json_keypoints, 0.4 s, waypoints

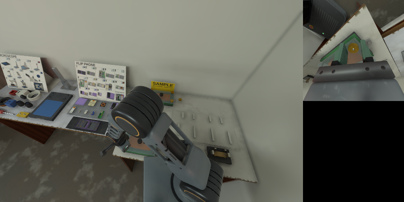R 265 324 859, 0 -1 -100, 67 75 -1, 37. Base. Camera 17 164 1583, 64 -2 -77, -4 -100 0
{"arm": {"points": [265.4, 324.4, 979.5, 245.9, 302.2, 859.7, 284.0, 345.0, 859.3]}, "base": [0.0, 0.0, 0.000]}

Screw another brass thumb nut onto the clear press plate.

{"arm": {"points": [269.4, 323.4, 1000.3, 253.0, 299.9, 880.3, 289.3, 344.1, 880.3]}}
